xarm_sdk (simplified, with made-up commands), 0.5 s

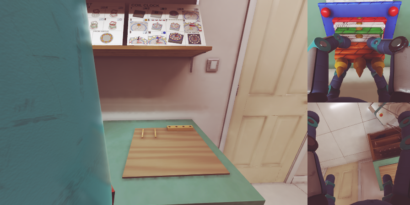R 273 -391 1393, 0 0 -100, 0 100 0, 126, tips 0 -73 123, 72 0 123, 0 72 123, -72 0 123. L 15 774 1004, 0 0 -100, -97 -24 0, 37, tips 0 25 122, 24 0 122, 0 -26 122, -26 0 122. Base. Head 60 16. Camera 123 80 1185, 49 83 -27, 86 -51 0
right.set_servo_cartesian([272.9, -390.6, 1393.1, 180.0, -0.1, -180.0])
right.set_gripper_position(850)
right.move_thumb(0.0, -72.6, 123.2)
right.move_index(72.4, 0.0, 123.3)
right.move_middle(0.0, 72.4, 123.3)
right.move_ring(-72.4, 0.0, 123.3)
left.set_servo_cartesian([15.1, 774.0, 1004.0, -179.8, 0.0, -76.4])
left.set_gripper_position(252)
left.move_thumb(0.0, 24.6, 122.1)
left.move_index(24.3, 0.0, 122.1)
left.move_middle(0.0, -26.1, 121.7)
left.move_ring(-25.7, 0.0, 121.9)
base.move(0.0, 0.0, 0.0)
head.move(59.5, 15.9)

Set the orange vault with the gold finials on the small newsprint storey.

right.set_servo_cartesian([273.1, -390.1, 1393.2, 180.0, 0.0, -180.0])
right.move_ring(-72.3, 0.0, 123.3)
left.set_servo_cartesian([15.7, 774.2, 1007.9, -179.8, 0.1, -76.4])
left.set_gripper_position(308)
left.move_thumb(0.0, 29.5, 122.3)
left.move_index(29.1, 0.0, 122.5)
left.move_middle(0.0, -31.1, 122.1)
left.move_ring(-30.7, 0.0, 122.4)
base.move(-0.2, 0.0, 0.0)
head.move(59.4, 16.0)
